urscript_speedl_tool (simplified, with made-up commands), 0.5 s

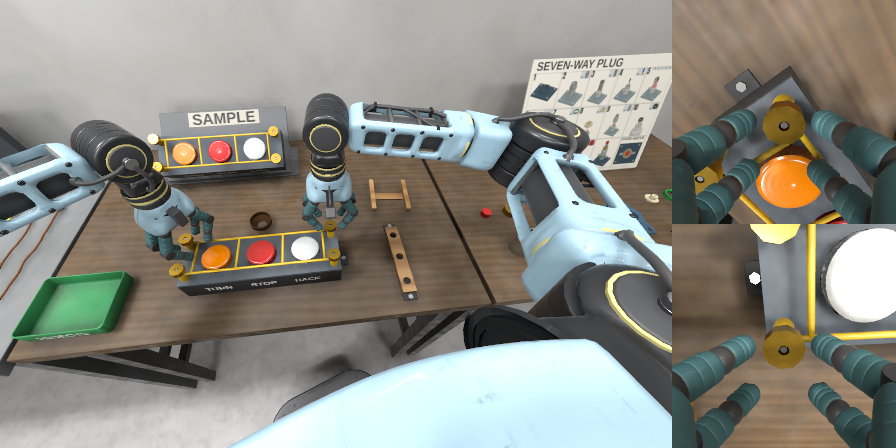R -13 430 335, 0 100 -1, -100 0 -7, 34, tips 18 -25 131, 19 25 131, -19 24 131, -19 -24 131. L -293 431 273, 0 100 0, 49 0 87, 33, tips 19 25 131, 19 -25 131, -19 -24 131, -19 24 131. Base. Camera 524, 0 80 60, 100 0 0

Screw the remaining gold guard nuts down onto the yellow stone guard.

right: speedl(in_tool([0.020, 0.034, 0.001, 0.00, -0.01, -2.26]), a=5)
right: rq_move(178)
right: set_thumb([0.000, 0.000, 0.000])
right: set_index([0.000, 0.000, 0.000])
right: set_middle([0.000, 0.000, 0.000])
right: set_ring([0.000, 0.000, 0.000])
left: speedl(in_tool([0.021, 0.033, -0.002, 0.00, 0.00, -2.23]), a=5)
left: rq_move(180)
left: set_thumb([0.000, 0.000, 0.000])
left: set_index([0.000, 0.000, 0.000])
left: set_middle([0.000, 0.000, 0.000])
left: set_ring([0.000, 0.000, 0.000])
set_base([0.000, 0.000, 0.000])
